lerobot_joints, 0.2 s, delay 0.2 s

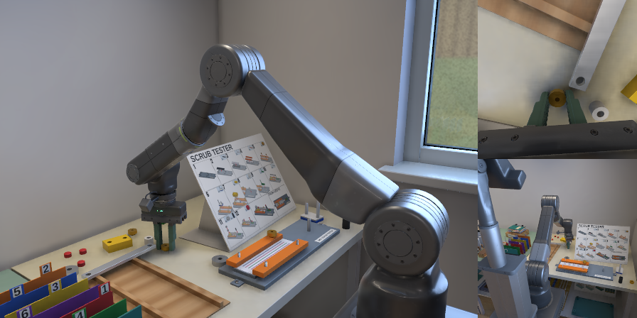R joints -4 60 64 0 56 70, 682 -22 16, 0 1 -100, 91 40 0, 25. Torso joints 442. Base. Camera -115 690 508, 59 -77 -24, -80 -61 -1
{"j1.pos": -3.9, "j2.pos": 59.7, "j3.pos": 64.1, "j4.pos": 0.4, "j5.pos": 56.3, "j6.pos": 69.8, "grip.pos": 23, "t1.pos": 442.0, "forward.pos": 0.0, "left.pos": 0.0, "turn_left.pos": 0.0}

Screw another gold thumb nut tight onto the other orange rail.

{"j1.pos": -4.7, "j2.pos": 55.9, "j3.pos": 64.5, "j4.pos": 0.0, "j5.pos": 59.3, "j6.pos": 66.9, "grip.pos": 17, "t1.pos": 442.1, "forward.pos": 0.1, "left.pos": 0.1, "turn_left.pos": 0.0}
